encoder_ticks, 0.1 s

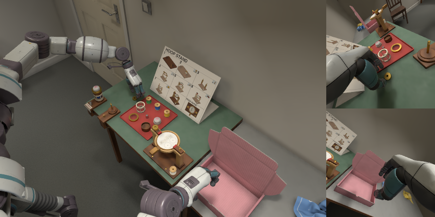R joints 69 78 -49 126 52 -48 34, 667 -324 323, 34 3 -94, 88 34 33, 56, tips 21 20 153, 30 96 155, 6 96 154. L joints 74 71 -73 84 118 -55 -73, 645 481 56, 0 -1 -100, -37 93 -1, 40, tips 21 -28 154, 33 -88 154, 9 -88 154. Torso joints 508. Base. Camera 430 -628 1164, 22 62 -75, 93 -36 -3
2832,2936,1493,3481,2636,1501,2438,56,21,20,153,30,96,155,6,96,154,2889,2859,1213,3002,3395,1417,1216,40,21,-28,154,33,-88,154,9,-88,154,508,0,0,2048

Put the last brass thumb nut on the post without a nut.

2832,2936,1493,3482,2636,1501,2438,55,22,20,153,30,96,155,6,96,154,2882,2861,1213,3005,3397,1423,1212,40,21,-28,154,33,-88,154,9,-88,154,508,0,0,2048
